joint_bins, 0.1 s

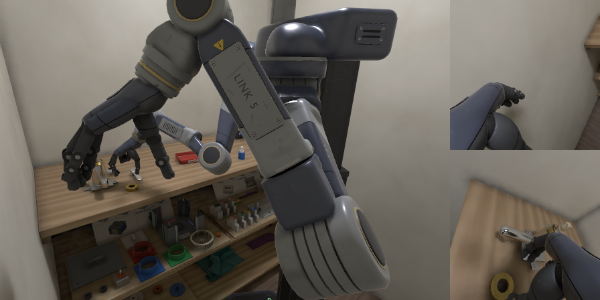R joints -44 37 75 99 -14 -77 -39, 523 -242 75, 0 0 -100, 100 1 0, 59, tips 16 10 125, 24 83 126, 6 83 125, -10 41 60, -22 41 54. L joints -101 -67 141 125 74 -112 23, 361 337 326, 0 0 -100, -100 0 0, 96, tips 15 12 123, 21 -106 124, 4 -106 125, -13 -107 122, -28 -104 102. Torso joints 655. Base. Camera 263 684 480, -12 -94 -33, -99 12 1

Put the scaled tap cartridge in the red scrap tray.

134 144 119 121 102 131 151 152 128 128 128 128 128 128 128 128 128 128 128 129 128 128 128 128 128 128 128 128 128 128 255 128 128 128 128 128 128 128 128 128 128 128 128 128 128 128 128 128 128 128
